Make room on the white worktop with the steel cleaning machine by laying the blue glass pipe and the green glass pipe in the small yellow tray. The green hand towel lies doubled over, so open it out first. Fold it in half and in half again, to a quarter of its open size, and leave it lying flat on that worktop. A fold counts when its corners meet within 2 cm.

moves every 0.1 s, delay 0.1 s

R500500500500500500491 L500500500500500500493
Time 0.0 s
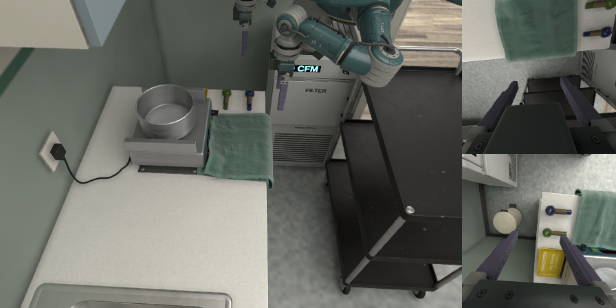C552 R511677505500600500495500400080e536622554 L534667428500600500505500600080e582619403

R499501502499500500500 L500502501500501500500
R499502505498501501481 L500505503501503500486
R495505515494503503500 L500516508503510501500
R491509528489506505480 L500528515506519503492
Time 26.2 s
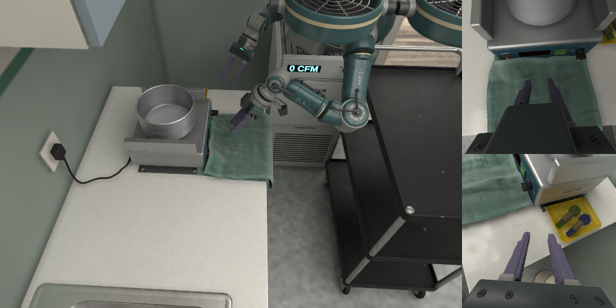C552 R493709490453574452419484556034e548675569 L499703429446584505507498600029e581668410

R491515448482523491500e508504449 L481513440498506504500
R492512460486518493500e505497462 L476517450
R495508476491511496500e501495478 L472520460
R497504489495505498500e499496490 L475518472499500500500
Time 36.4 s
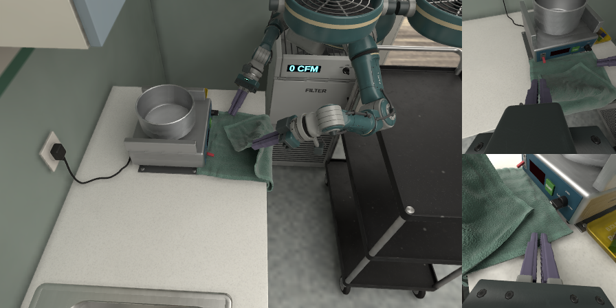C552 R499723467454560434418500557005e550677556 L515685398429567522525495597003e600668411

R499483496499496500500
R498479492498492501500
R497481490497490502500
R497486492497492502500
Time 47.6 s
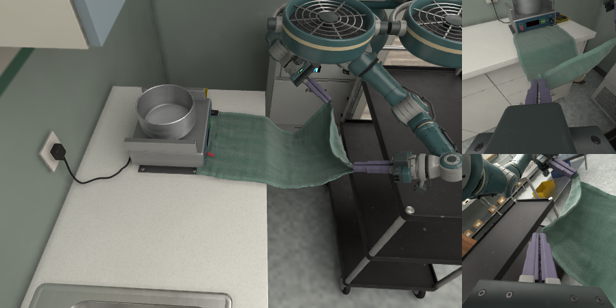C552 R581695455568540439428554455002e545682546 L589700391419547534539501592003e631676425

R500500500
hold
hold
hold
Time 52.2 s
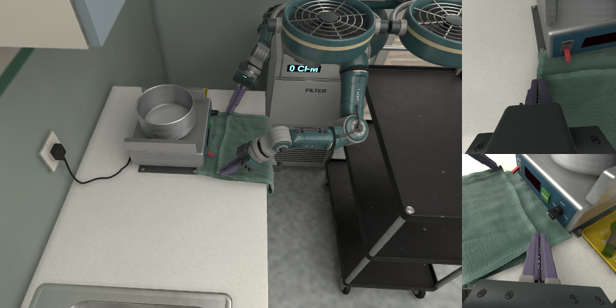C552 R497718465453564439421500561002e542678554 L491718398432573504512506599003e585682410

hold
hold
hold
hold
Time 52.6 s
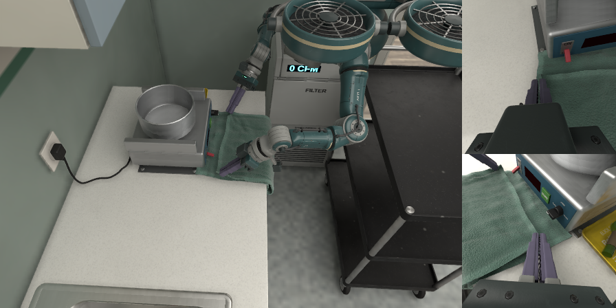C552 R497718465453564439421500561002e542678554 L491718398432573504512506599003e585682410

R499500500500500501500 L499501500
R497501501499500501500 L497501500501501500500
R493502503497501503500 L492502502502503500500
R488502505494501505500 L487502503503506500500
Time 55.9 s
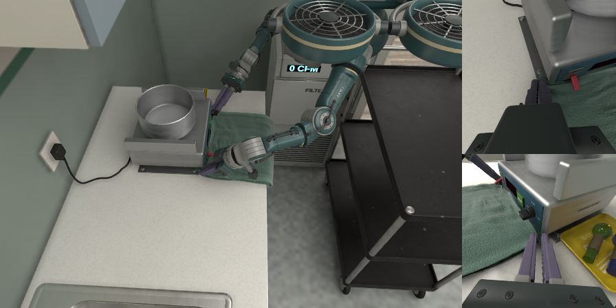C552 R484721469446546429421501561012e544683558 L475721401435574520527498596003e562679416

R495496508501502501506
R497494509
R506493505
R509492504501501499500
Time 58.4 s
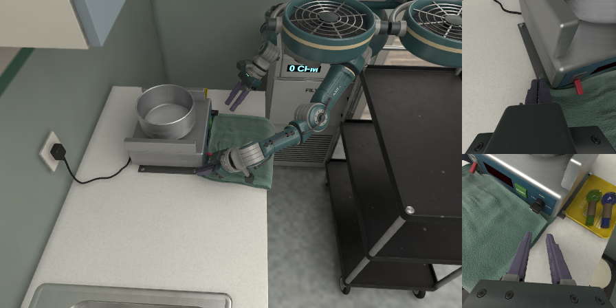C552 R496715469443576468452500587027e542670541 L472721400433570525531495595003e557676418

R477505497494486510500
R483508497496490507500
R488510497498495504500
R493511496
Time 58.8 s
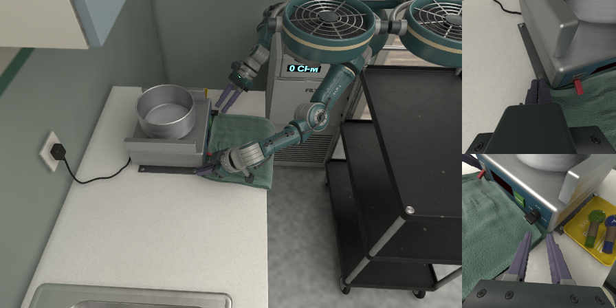C552 R488718468441566454438499578027e541673548 L472721401433570525531495595003e557676418

R495510496499500500500
R497507497
R498504499500500500492 L499500500500500500511
L499500498
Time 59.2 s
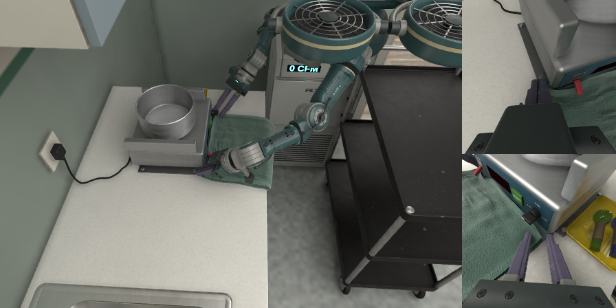C552 R486722467441565453437500578027e542675546 L472721401433570525531495595003e557676418

R500501499500500500483 L499500497
L499499497
R501500499500500500493 L500499497
R501500499500500500495 L500499497
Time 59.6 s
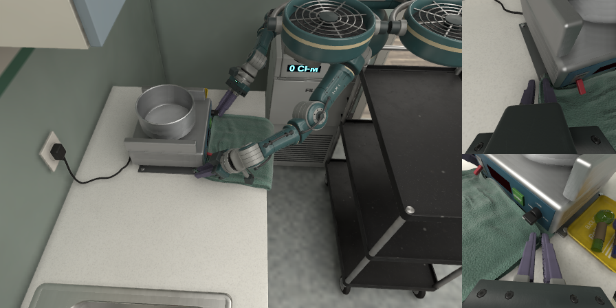C552 R486722466441565453437500578006e542675545 L472721400433570525531495595014e556675418

R502500498 L501499497500500500504
R502500498 L502498498
R502500498 L503496498
L507490497
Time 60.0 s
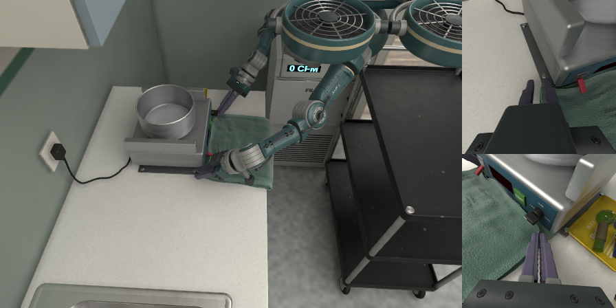C552 R487722465441565453437500578003e543675545 L473720398433570525531495595018e556674418

R500500499500500500496 L512484495499500500500
L519481493496503502500
L526483492492507504503
R500500500500500500509 L533487493487513507500e540509486
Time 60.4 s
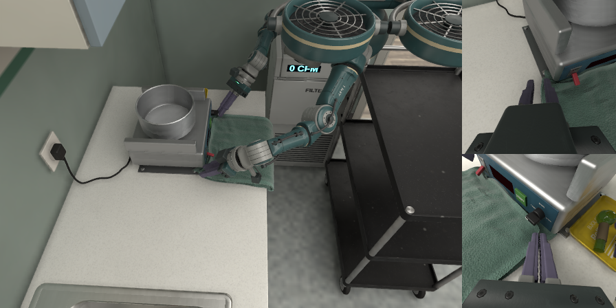C552 R487722465441565453437500578002e543675545 L478714396433570524533499594018e562675414

L537491494482517509500e541515492
L541494494479519511507e542519498
L547495492476522512500e543520503
L552495491473524514509e545519506
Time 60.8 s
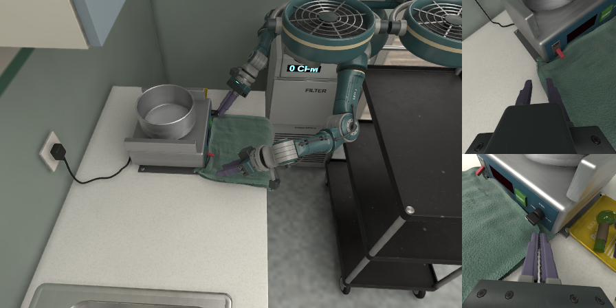C552 R487722465441566453437500578003e543675545 L493710393429567523552528581025e578680410

L554497493471524514500
L555500495470523515508
L555502496470522515500
L552505497472521515506
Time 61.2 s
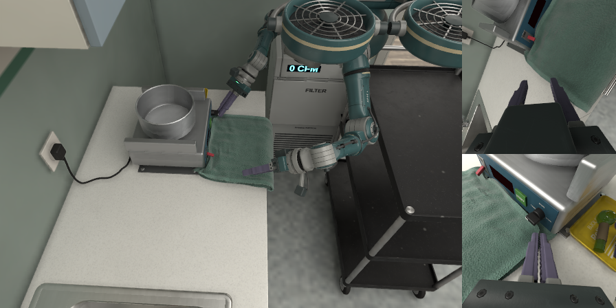C552 R487722465441566453437500578003e543675545 L515708391423561521563565543042e597688414

L548509498473520514500
L541514499476518513500
L531519499481514511500
R500500500 L521519499486510508500
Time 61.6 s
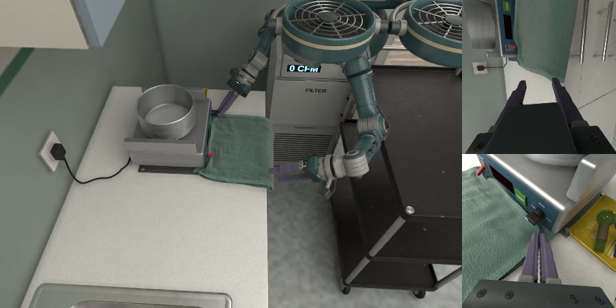C552 R487722465441566453437500578003e543675545 L533712390418553521554584500048e609694423

L511514500492506505500
L505508500496503502500
hold
hold
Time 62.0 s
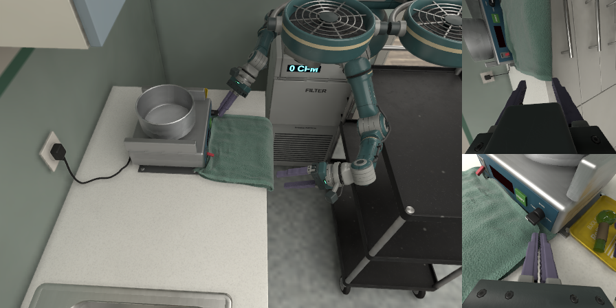C552 R487722465441565453437500578003e543675545 L537716389416549522548587487048e610696426

hold
L499502500500500501504
L498505500501499502500
L496512500501497504500
L493518500502495506500
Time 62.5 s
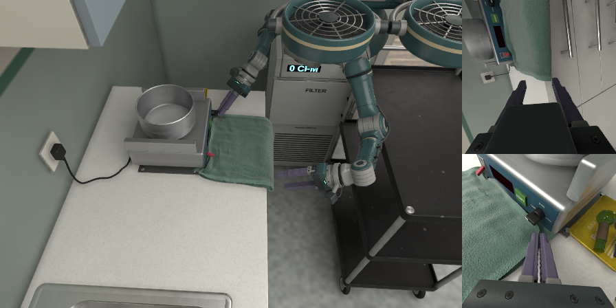C552 R487722465441565453437500578003e543675545 L537717389415548522547588488051e610697427

L489519501501495506500
L486515502501497504500
L486510502
L487507501500499500500
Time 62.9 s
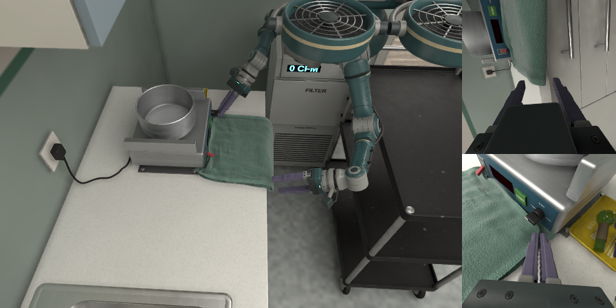C552 R487722465441565453437500578003e543675545 L533724390411542518541591492052e607701431

L491504501
L495503501
hold
hold
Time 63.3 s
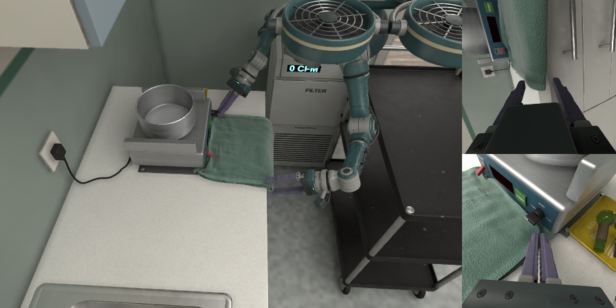C552 R487722465441565453437500578003e543675545 L529726390411542517541591492052e605702431

hold
L500500500500500500460
L500500500500500500460
L500500500500500500460
L500500500500500500461
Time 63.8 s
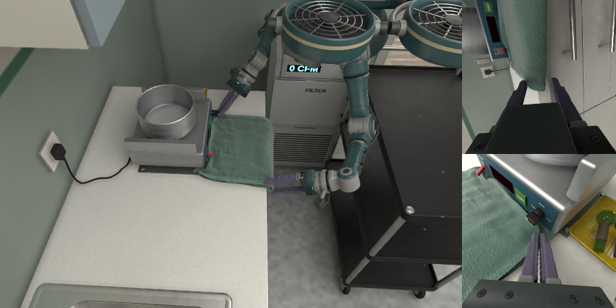C552 R487722465441565453437500578003e543675545 L529726390411542517541591492042e605702431

hold
hold
hold
L500501500
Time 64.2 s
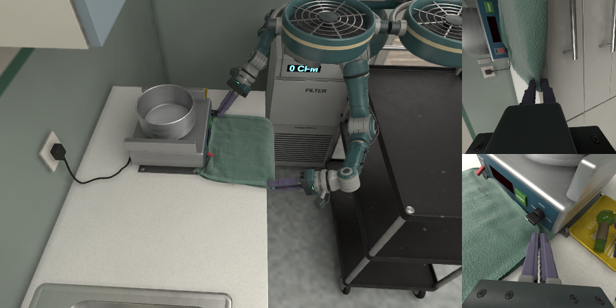C552 R487722465441565453437500578003e543675545 L529726390410541517540591492008e605702431

hold
hold
L500502501500500499497
hold
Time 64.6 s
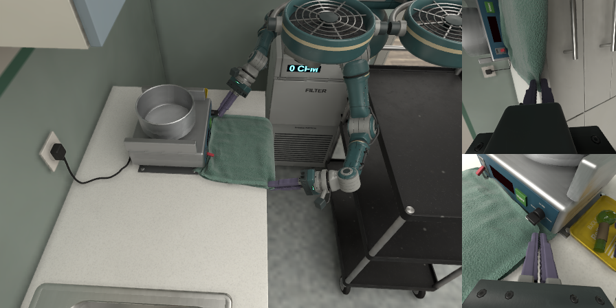C552 R487722465441565453437500578003e543675545 L529726390410541517540591492008e605702431

hold
hold
hold
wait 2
R500499501 L500502501500500498500
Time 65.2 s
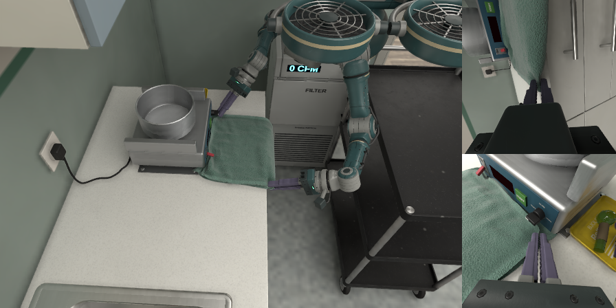C552 R487722465441565453437500578003e543675545 L529725390410541517540591492007e605702431

R499497502 L502500500499499495500
R499495503 L503498500499498492500
R498494504 L504496501499498491500
R498495504499500501500 L504496500499498493500
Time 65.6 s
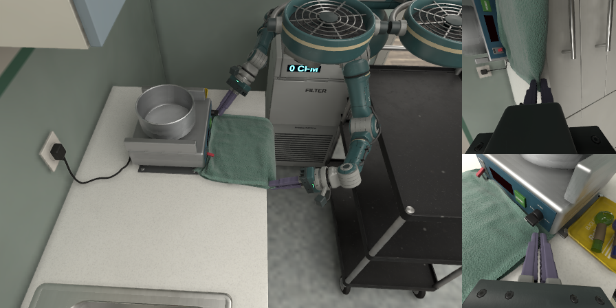C552 R486721466441565453437500578003e542675545 L530725390412546515545589492006e606701431

R497497504498499502500 L505497500499498495500
R496499504498498503500 L506498500
R496500503498498503500 L506499500
R496500503498498503500 L506500500
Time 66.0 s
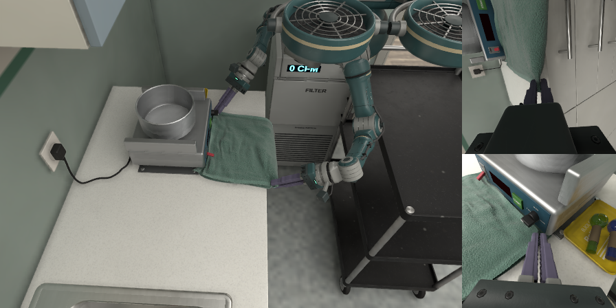C552 R485719467440563450436500577003e542675548 L532723390416552513552585492006e609700431

R497500502 L504500500
R498500502499499501500
hold
R500500500
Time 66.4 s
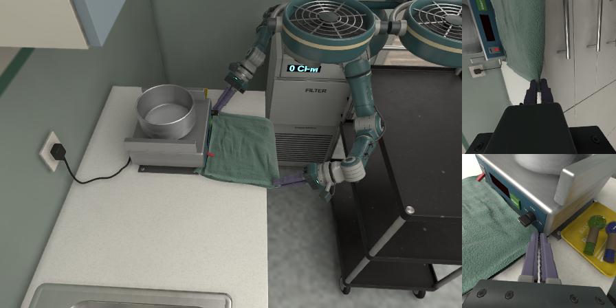C552 R484719468440560448435500576003e541676550 L533723390416552513551585492006e610700431

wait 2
L501500500
R502500500
R504500499501501499500 L503500499
R506500499502502498500 L505500499
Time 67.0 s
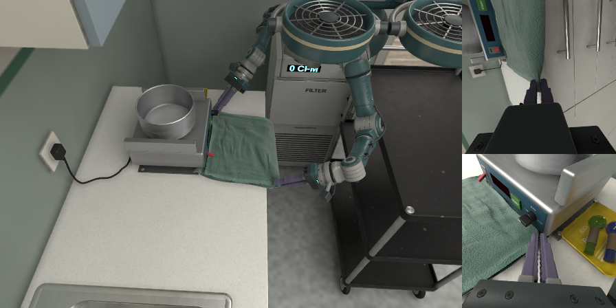C552 R485719468440560448435500576003e541676550 L533723390416552513551585492006e610700431

R508500498502502498500 L506500498
R508500499502501498500 L506500498
R508501499502501498500 L506500498
R507500499502501498500 L505500498
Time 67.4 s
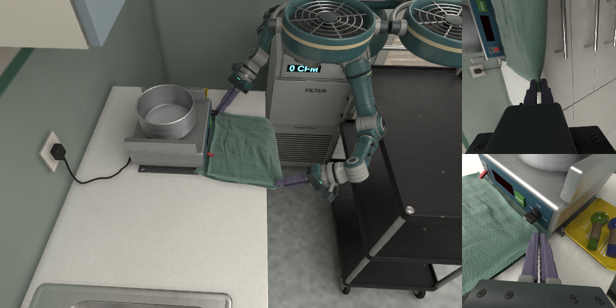C552 R488719467440563451436500577003e542676549 L536723390416552513551585492006e611700431

R505500499 L504500499
R503500500501501499500
hold
hold
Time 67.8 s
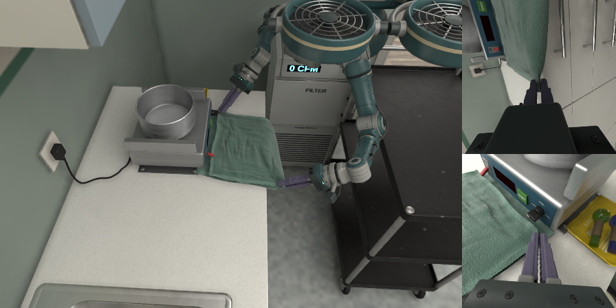C552 R489719467441565453437499578003e542676548 L537723389416552513551585492006e611699431

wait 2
R501500500 L501501500
R502500500 L502501500
R503500500 L504500500
R505500500 L506500500
R506500500 L507500500
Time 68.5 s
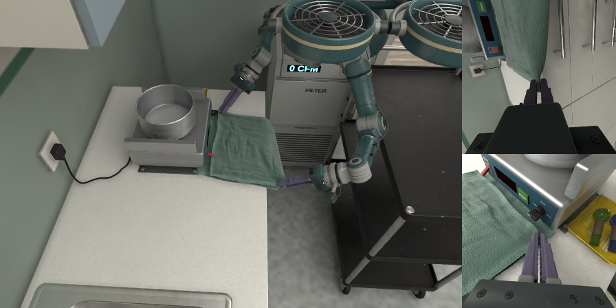C552 R490719467441565453437499578003e542676548 L537724390416552513551585492006e612699432

R506500499 L507500501
R504501499 L506500500
R503501500
L502500499500500499500
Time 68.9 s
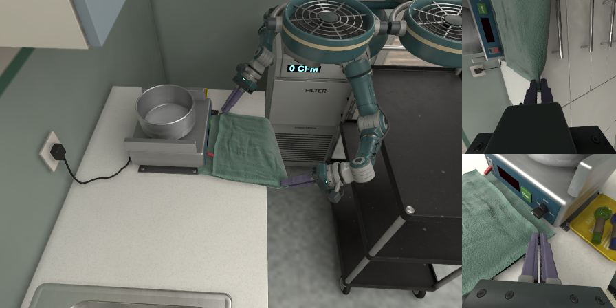C552 R492719467441565453438499578003e542676549 L540723390415552513551585492006e613699432

R501500500
hold
hold
L499501500
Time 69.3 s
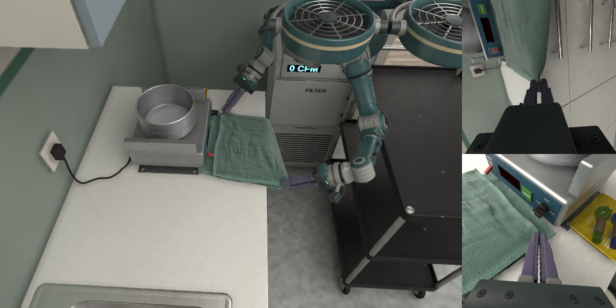C552 R492719467441565453437499578003e542676549 L540723390416552513552585492006e613699432

L496502500500500500522
L495505500
L496506500
L498504500
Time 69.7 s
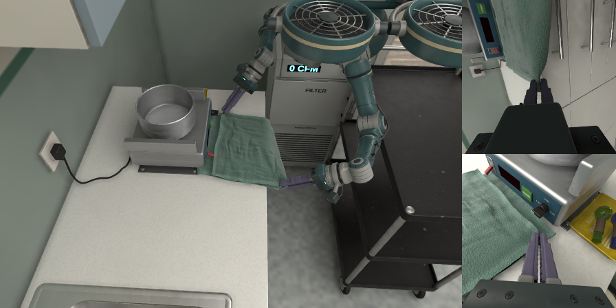C552 R492719467441565453437499578003e542676549 L538724390416552513551585492006e612700432

hold
hold
L500500500
L502500500
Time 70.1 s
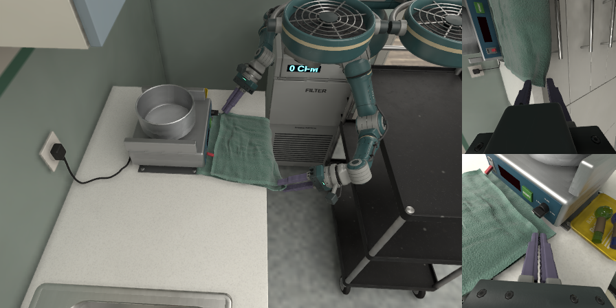C552 R492719467441565453437499578003e542676549 L538725390416552513552585492028e612700432

L505498500
L511495499
L517491499
L517481500
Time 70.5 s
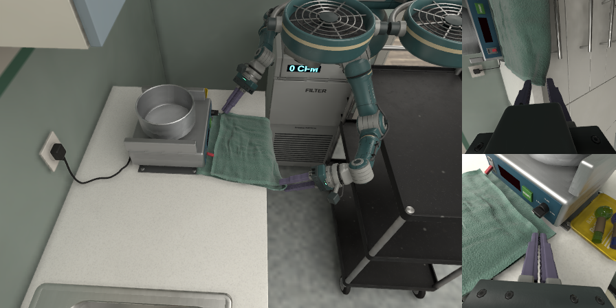C552 R492719467441566453437499578003e542676549 L540724390416552513552585492028e613699433

L509472502499500499500
L493468503498500495500
L477470505496499490500
L462479507494498485500
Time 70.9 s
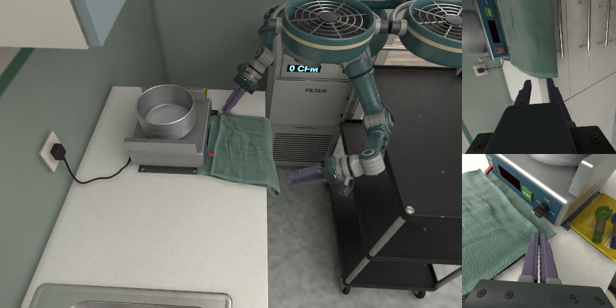C552 R492719467441566453437499578003e542676549 L543715390417555512554584491028e617696431

L452487508492497481500
L447492509492497480500
L446493509491497479500
L451497508491497480500
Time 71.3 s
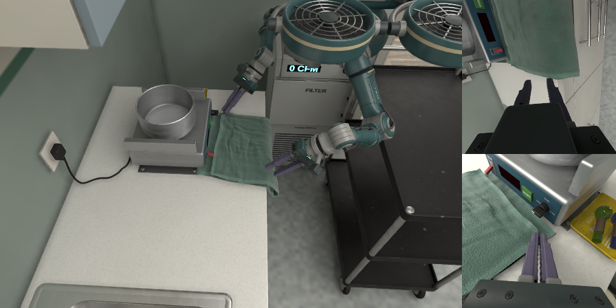C552 R492719467441565453437499578003e542676549 L526708394433574503573567485028e609688418

L456501507491496481500
L468502504493496486500e458458480
L485501500496498493500e476483494
Le489508503
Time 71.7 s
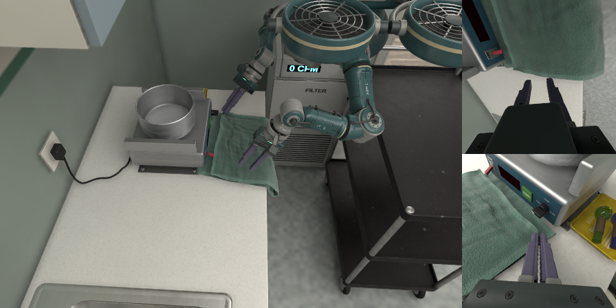C552 R492719467441565453438499578003e542676549 L508708397454588491588544482028e590670405

Le494519507
Le493520508
L499500500500500500500e491518508
L498501500500500499503e489517509
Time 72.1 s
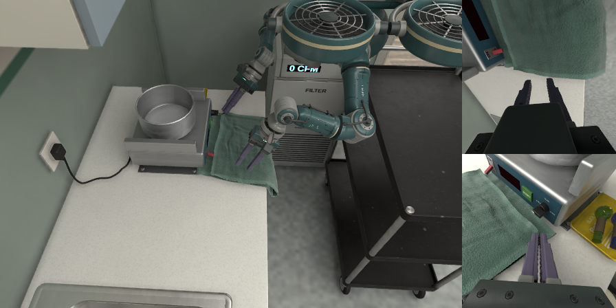C552 R492719467441566453438499578003e542676549 L508708396455589490589543482028e586675407

L490504502498499495500e478506506
L480507504495498491500e467494504
L474509504493497488500e458488505
L473509503493497487500e453492513
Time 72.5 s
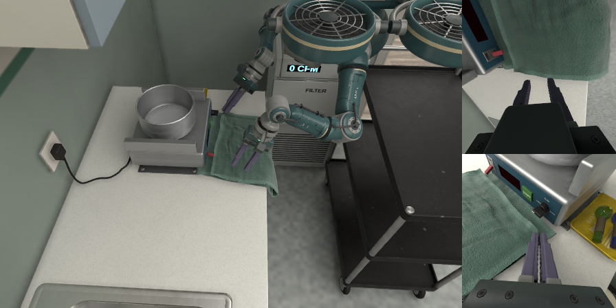C552 R492719467441565453438499578003e542676549 L504710397461591487591536482031e578678409

L471510504493497486500e446495523
L468510507492498486500e443494532
L473507506493498488500
L483504504495499493500
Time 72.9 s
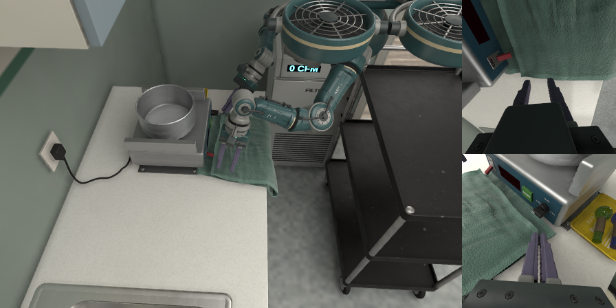C552 R492719467441565453438499578003e542676549 L492714399480595477597516483031e557675418

L492502501497499497500
hold
hold
hold
